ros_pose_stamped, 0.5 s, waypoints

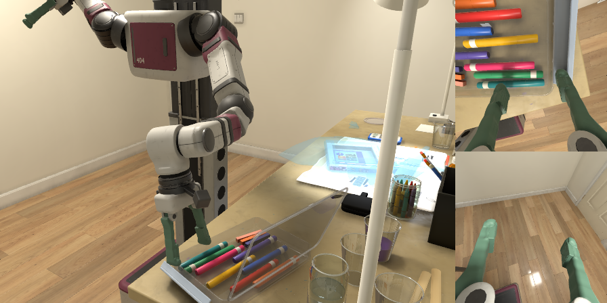R 302 -302 466, 76 -29 -58, -44 -89 -13, 100. L 496 421 51, 4 22 -97, 100 -7 3, 74. Camera 984 817 480, -79 -50 -34, -53 85 0
right_pose: {position: {x: 0.3022, y: -0.3018, z: 0.4659}, orientation: {x: 0.858, y: -0.231, z: 0.457, w: 0.044}}
right_gripper: {position: 0.1000}
left_pose: {position: {x: 0.4959, y: 0.4205, z: 0.0514}, orientation: {x: -0.725, y: -0.680, z: -0.092, w: 0.066}}
left_gripper: {position: 0.0745}

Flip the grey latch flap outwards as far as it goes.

right_pose: {position: {x: 0.3038, y: -0.3001, z: 0.4662}, orientation: {x: 0.858, y: -0.231, z: 0.456, w: 0.045}}
left_pose: {position: {x: 0.5023, y: 0.4213, z: 0.0440}, orientation: {x: -0.724, y: -0.681, z: -0.092, w: 0.062}}
left_gripper: {position: 0.0851}
